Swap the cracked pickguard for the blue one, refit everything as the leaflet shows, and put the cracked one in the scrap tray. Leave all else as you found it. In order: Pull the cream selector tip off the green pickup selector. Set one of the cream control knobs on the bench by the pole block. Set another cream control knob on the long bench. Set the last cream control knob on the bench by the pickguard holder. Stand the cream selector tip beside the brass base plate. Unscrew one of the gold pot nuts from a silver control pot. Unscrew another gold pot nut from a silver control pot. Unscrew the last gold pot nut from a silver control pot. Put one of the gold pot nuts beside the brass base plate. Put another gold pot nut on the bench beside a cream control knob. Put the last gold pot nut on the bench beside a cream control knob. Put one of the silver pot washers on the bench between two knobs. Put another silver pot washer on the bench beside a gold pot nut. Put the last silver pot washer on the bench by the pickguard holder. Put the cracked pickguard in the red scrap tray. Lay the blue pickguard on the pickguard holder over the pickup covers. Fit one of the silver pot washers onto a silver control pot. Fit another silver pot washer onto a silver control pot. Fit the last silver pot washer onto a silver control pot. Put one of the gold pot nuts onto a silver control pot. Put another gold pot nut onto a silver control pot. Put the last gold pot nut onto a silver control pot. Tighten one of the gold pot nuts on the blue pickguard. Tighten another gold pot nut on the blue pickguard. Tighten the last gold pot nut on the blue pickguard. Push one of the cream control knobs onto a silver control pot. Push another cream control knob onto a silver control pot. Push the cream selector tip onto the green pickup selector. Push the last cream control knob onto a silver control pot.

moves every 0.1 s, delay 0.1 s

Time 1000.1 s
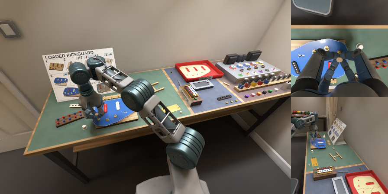C544 R439632360500600500414500551012t500484656i516500656m500515657r485500657e498576338 E497544

R501505499
R500506500
R500506500
R500505499
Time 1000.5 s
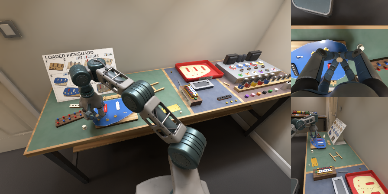C544 R440634359500600500414500551012t500484656i516500656m500515657r485500657e498578338 E497544

R500505500
R500505501
R500505500
R500506500t500517491i470500480m500469479r531500479
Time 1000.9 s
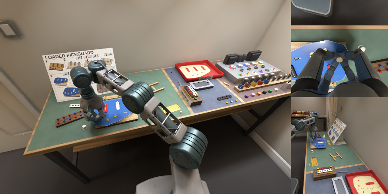C544 R440636359500600500414500551012t500484656i516500656m500515657r485500657e498580339 E497544

R500505500t500516492i471500481m500470480r530500480
Ri472500482m500471481r529500481
Rt500519489i469500478m500468477r532500476
Rt500517490i470500480m500470479r531500478
